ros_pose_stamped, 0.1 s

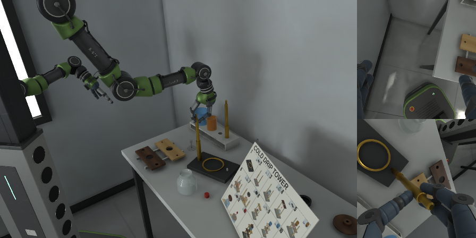R 368 -605 974, -16 39 -91, -35 84 42, 8, tips 0 -13 146, 12 14 147, -12 9 146. L 524 -57 998, 28 -29 -91, -59 -80 7, 126, tips 0 75 145, 12 -74 147, -12 -74 147. Base. Camera -876 -884 1690, 84 25 -48, 23 -97 -10
right_pose: {position: {x: 0.3682, y: -0.6055, z: 0.9739}, orientation: {x: 0.195, y: -0.957, z: -0.211, w: 0.043}}
right_gripper: {position: 0.0077}
right_thumb: {thumb_x: 0.0000, thumb_y: -0.0133, thumb_z: 0.1457}
right_index: {index_x: 0.0115, index_y: 0.0137, index_z: 0.1468}
right_middle: {middle_x: -0.0115, middle_y: 0.0091, middle_z: 0.1463}
left_pose: {position: {x: 0.5238, y: -0.0574, z: 0.9980}, orientation: {x: 0.932, y: -0.299, z: 0.183, w: 0.096}}
left_gripper: {position: 0.1261}
left_thumb: {thumb_x: 0.0000, thumb_y: 0.0752, thumb_z: 0.1454}
left_index: {index_x: 0.0115, index_y: -0.0741, index_z: 0.1465}
left_middle: {middle_x: -0.0115, middle_y: -0.0741, middle_z: 0.1465}
base: {forward: 0.0000, left: 0.0000, turn_left: 0.000}

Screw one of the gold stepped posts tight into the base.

right_pose: {position: {x: 0.3669, y: -0.6057, z: 0.9736}, orientation: {x: 0.144, y: -0.966, z: -0.214, w: 0.032}}
right_gripper: {position: 0.0000}
right_thumb: {thumb_x: 0.0000, thumb_y: -0.0033, thumb_z: 0.1417}
right_index: {index_x: 0.0115, index_y: 0.0073, index_z: 0.1440}
right_middle: {middle_x: -0.0115, middle_y: 0.0041, middle_z: 0.1443}
left_pose: {position: {x: 0.5238, y: -0.0574, z: 0.9981}, orientation: {x: 0.931, y: -0.299, z: 0.184, w: 0.097}}
